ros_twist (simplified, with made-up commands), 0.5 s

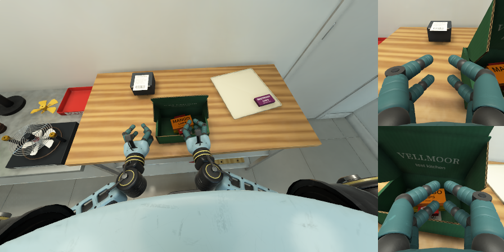R 391 -45 135, 95 10 -28, 12 -99 6, 5, tips 19 -9 131, 19 12 131, -19 12 131, -19 -10 131. L 397 172 121, 95 8 -29, 7 -100 -3, 22, tips 19 19 131, 19 -19 131, -19 -19 131, -19 19 131. Base. Head -5 60. Camera 117 -5 617, 49 -5 -87, -9 -100 0

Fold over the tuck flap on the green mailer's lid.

right_twist: {linear: {x: 0.030, y: 0.157, z: 0.055}, angular: {x: -0.26, y: 0.13, z: 0.49}}
right_gripper: {position: 0.000}
right_thumb: {thumb_x: 0.000, thumb_y: 0.005, thumb_z: 0.000}
right_index: {index_x: 0.000, index_y: -0.011, index_z: 0.000}
right_middle: {middle_x: 0.000, middle_y: -0.009, middle_z: 0.000}
right_ring: {ring_x: 0.000, ring_y: 0.007, ring_z: 0.000}
left_twist: {linear: {x: 0.148, y: 0.004, z: -0.044}, angular: {x: -0.24, y: 0.54, z: -0.21}}
left_gripper: {position: 0.022}
left_thumb: {thumb_x: 0.000, thumb_y: 0.000, thumb_z: 0.000}
left_index: {index_x: 0.000, index_y: 0.000, index_z: 0.000}
left_middle: {middle_x: 0.000, middle_y: 0.000, middle_z: 0.000}
left_ring: {ring_x: 0.000, ring_y: 0.000, ring_z: 0.000}
cmd_vel: {linear: {x: 0.000, y: 0.000}, angular: {z: 0.000}}
head: {pan: 0.00, tilt: 0.00}
